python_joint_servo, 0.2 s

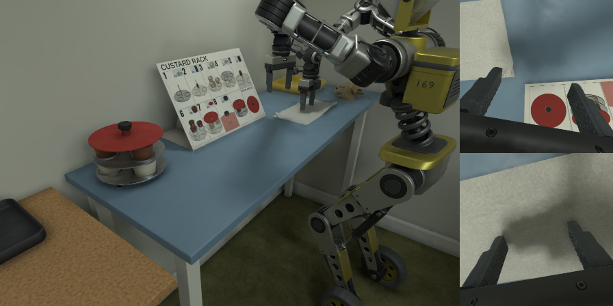R joints 115 10 -129 102 -67 54 66, 398 -33 26, -1 0 -100, 16 -99 0, 74. L joints 131 43 -126 115 -65 74 49, 389 180 147, 0 0 -100, 17 99 -1, 80. Torso joints 350. Base. Camera -344 1077 463, 66 -59 -46, -66 -75 0
right.servo_j([2.010, 0.172, -2.253, 1.776, -1.176, 0.946, 1.161])
right.gripper.move(0.074)
left.servo_j([2.289, 0.743, -2.196, 2.003, -1.130, 1.289, 0.862])
left.gripper.move(0.080)
torso.move(0.350)
base.move(0.000, 0.000, 0.000)

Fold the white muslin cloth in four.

right.servo_j([2.005, 0.172, -2.259, 1.780, -1.190, 0.931, 1.169])
